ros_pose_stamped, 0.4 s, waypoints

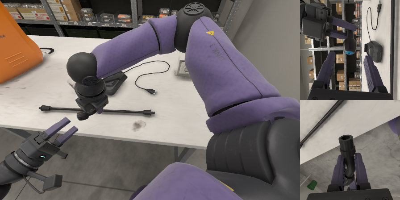R 383 -57 172, 30 9 -95, -91 -28 -31, 15. L 369 33 172, 30 -95 0, 14 5 -99, 48. Camera 97 -49 474, 51 -41 -75, -63 -78 0
right_pose: {position: {x: 0.3828, y: -0.0569, z: 0.1721}, orientation: {x: -0.795, y: 0.586, z: -0.094, w: 0.127}}
right_gripper: {position: 0.0154}
left_pose: {position: {x: 0.3693, y: 0.0330, z: 0.1715}, orientation: {x: -0.054, y: 0.706, z: -0.688, w: 0.160}}
left_gripper: {position: 0.0480}

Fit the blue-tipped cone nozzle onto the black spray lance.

right_pose: {position: {x: 0.3828, y: -0.0567, z: 0.1722}, orientation: {x: -0.795, y: 0.586, z: -0.094, w: 0.127}}
right_gripper: {position: 0.0000}
left_pose: {position: {x: 0.3765, y: 0.0098, z: 0.1718}, orientation: {x: -0.046, y: 0.700, z: -0.692, w: 0.168}}
